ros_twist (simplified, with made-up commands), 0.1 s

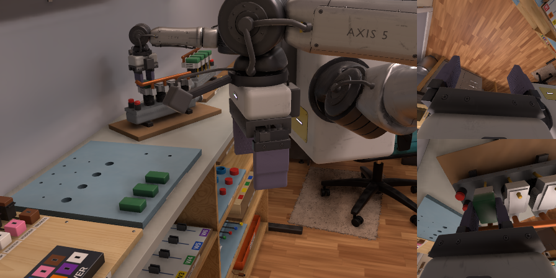R 410 -695 1068, 0 0 -100, -84 -53 -1, 34. L 284 439 1238, 0 0 -100, 0 -100 0, 94. Base. Camera 417 943 1476, -13 -92 -37, -99 16 -5

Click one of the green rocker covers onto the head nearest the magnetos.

right_twist: {linear: {x: 0.003, y: -0.001, z: -0.021}, angular: {x: 0.00, y: 0.00, z: 0.00}}
right_gripper: {position: 0.000}
left_twist: {linear: {x: 0.000, y: 0.000, z: 0.000}, angular: {x: 0.00, y: 0.00, z: 0.00}}
left_gripper: {position: 0.094}
cmd_vel: {linear: {x: 0.000, y: 0.000}, angular: {z: 0.00}}
